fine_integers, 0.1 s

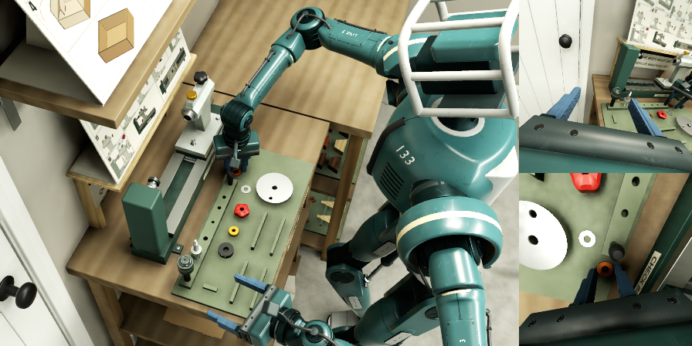R 452 -189 32, 0 0 -100, 97 23 0, 32. L 445 257 196, 83 -49 -26, -51 -86 -1, 86. Base. Camera 406 776 1324, -1 -59 -80, -100 -3 4
45166,-18910,3160,19405,24632,5,3179,44501,25714,19634,21905,-6150,16820,8588,0,0,0

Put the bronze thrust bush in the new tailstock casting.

45157,-18912,3153,19409,24626,13,2173,44498,25711,19635,21905,-6150,16819,8588,1,0,0
